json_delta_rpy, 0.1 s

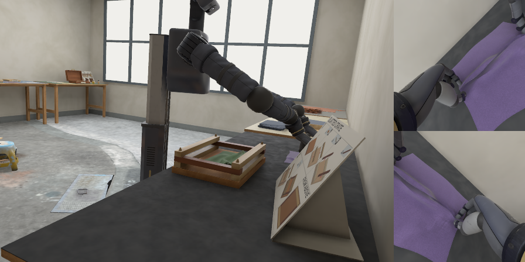R 603 -100 817, -1 0 -100, 96 -27 -1, 0, tips 15 37 123, 17 53 124, 7 45 63, -10 43 56, -22 41 51. L 680 104 819, -1 0 -100, -87 49 1, 9, tips 16 -30 123, 16 -64 124, 6 -44 72, -10 -40 64, -21 -39 58. Base. Camera 198 -1388 1160, -8 98 -19, 99 9 8

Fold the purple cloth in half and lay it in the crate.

{"left": {"position": {"x": 0.1, "y": 0.0, "z": -3.2}, "grip": 0.19, "index": {"index_x": -0.2, "index_y": -1.2, "index_z": 0.2}}}
